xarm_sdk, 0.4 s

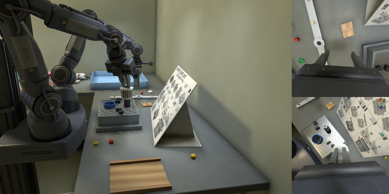R 376 -109 229, 26 38 -89, 84 -55 1, 14. L 469 283 114, -1 -1 -100, -27 -96 1, 72. Base. Camera 309 -995 451, 16 94 -30, 99 -17 1
right.set_servo_cartesian([375.8, -109.1, 228.9, 179.4, -27.1, 56.9])
right.set_gripper_position(108)
left.set_servo_cartesian([468.9, 283.3, 114.1, 179.6, 0.2, -15.8])
left.set_gripper_position(558)
base.move(0.0, 0.0, 0.0)

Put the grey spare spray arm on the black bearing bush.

right.set_servo_cartesian([317.4, 1.9, 199.5, 179.8, -27.2, 82.4])
right.set_gripper_position(0)
left.set_servo_cartesian([496.5, 370.7, 68.5, 180.1, -0.1, -7.3])
base.move(-0.1, -0.1, 0.0)
